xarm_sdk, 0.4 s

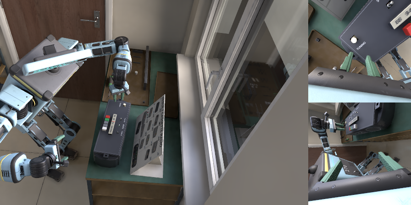R 394 -327 232, -5 85 -52, 37 -47 -80, 108. L 460 167 146, -1 0 -100, -67 -74 1, 38. Base. Camera 939 -900 1461, -15 65 -75, 92 36 13
right.set_servo_cartesian([393.8, -327.3, 232.2, -123.0, -17.0, 13.9])
right.set_gripper_position(836)
left.set_servo_cartesian([460.0, 167.1, 146.2, 179.5, 0.2, -42.4])
left.set_gripper_position(297)
base.move(0.0, 0.0, 0.0)

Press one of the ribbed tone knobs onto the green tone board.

right.set_servo_cartesian([393.7, -327.2, 232.3, -123.0, -16.9, 14.0])
left.set_servo_cartesian([448.1, 284.4, 133.8, 179.8, 0.3, -25.9])
left.set_gripper_position(321)
base.move(0.1, 0.1, 0.0)
